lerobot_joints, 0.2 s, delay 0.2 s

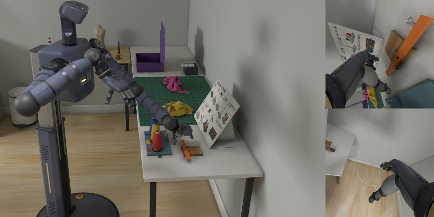R joints 88 78 -56 126 -98 91 -134, 440 -321 1248, 0 0 -100, 100 0 0, 96, tips 15 -12 123, 21 106 124, 4 106 125, -13 107 122, -28 104 102. L joints 47 2 -60 48 -9 -92 51, 615 189 842, -25 59 -76, -92 -38 1, 68, tips 15 11 123, 15 -99 126, 6 -44 75, -10 -40 66, -21 -40 59. Torso joints 792. Base. Camera 972 -1667 1903, -23 88 -42, 96 26 2
{"right_j1.pos": 88.5, "right_j2.pos": 78.3, "right_j3.pos": -55.8, "right_j4.pos": 126.5, "right_j5.pos": -98.1, "right_j6.pos": 91.3, "right_j7.pos": -134.1, "right_grip.pos": 100, "right_thumb_x.pos": 15.0, "right_thumb_y.pos": -12.0, "right_thumb_z.pos": 123.1, "right_index_x.pos": 21.1, "right_index_y.pos": 105.7, "right_index_z.pos": 124.2, "right_middle_x.pos": 4.0, "right_middle_y.pos": 106.3, "right_middle_z.pos": 125.3, "right_ring_x.pos": -12.5, "right_ring_y.pos": 106.7, "right_ring_z.pos": 121.6, "right_little_x.pos": -28.1, "right_little_y.pos": 104.4, "right_little_z.pos": 102.2, "left_j1.pos": 47.5, "left_j2.pos": 2.4, "left_j3.pos": -59.7, "left_j4.pos": 47.9, "left_j5.pos": -8.9, "left_j6.pos": -92.3, "left_j7.pos": 51.3, "left_grip.pos": 71, "left_thumb_x.pos": 14.7, "left_thumb_y.pos": 11.3, "left_thumb_z.pos": 123.3, "left_index_x.pos": 15.1, "left_index_y.pos": -99.5, "left_index_z.pos": 125.6, "left_middle_x.pos": 6.2, "left_middle_y.pos": -43.7, "left_middle_z.pos": 74.7, "left_ring_x.pos": -9.6, "left_ring_y.pos": -40.2, "left_ring_z.pos": 65.5, "left_little_x.pos": -21.0, "left_little_y.pos": -39.6, "left_little_z.pos": 59.4, "t1.pos": 792.4, "forward.pos": 0.0, "left.pos": 0.0, "turn_left.pos": 0.0}

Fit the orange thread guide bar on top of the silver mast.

{"right_j1.pos": 88.4, "right_j2.pos": 78.3, "right_j3.pos": -55.8, "right_j4.pos": 126.5, "right_j5.pos": -98.1, "right_j6.pos": 91.3, "right_j7.pos": -134.1, "right_grip.pos": 100, "right_thumb_x.pos": 14.9, "right_thumb_y.pos": -12.0, "right_thumb_z.pos": 123.1, "right_index_x.pos": 21.1, "right_index_y.pos": 105.6, "right_index_z.pos": 124.2, "right_middle_x.pos": 3.9, "right_middle_y.pos": 106.3, "right_middle_z.pos": 125.3, "right_ring_x.pos": -12.6, "right_ring_y.pos": 106.7, "right_ring_z.pos": 121.6, "right_little_x.pos": -28.2, "right_little_y.pos": 104.3, "right_little_z.pos": 102.2, "left_j1.pos": 47.6, "left_j2.pos": 1.9, "left_j3.pos": -59.8, "left_j4.pos": 46.6, "left_j5.pos": -9.0, "left_j6.pos": -91.6, "left_j7.pos": 51.6, "left_grip.pos": 43, "left_thumb_x.pos": 14.9, "left_thumb_y.pos": -8.7, "left_thumb_z.pos": 124.6, "left_index_x.pos": 15.2, "left_index_y.pos": -81.5, "left_index_z.pos": 125.9, "left_middle_x.pos": 6.1, "left_middle_y.pos": -43.3, "left_middle_z.pos": 74.7, "left_ring_x.pos": -9.6, "left_ring_y.pos": -40.2, "left_ring_z.pos": 65.2, "left_little_x.pos": -21.6, "left_little_y.pos": -39.6, "left_little_z.pos": 58.8, "t1.pos": 792.4, "forward.pos": 0.1, "left.pos": 0.0, "turn_left.pos": 0.0}
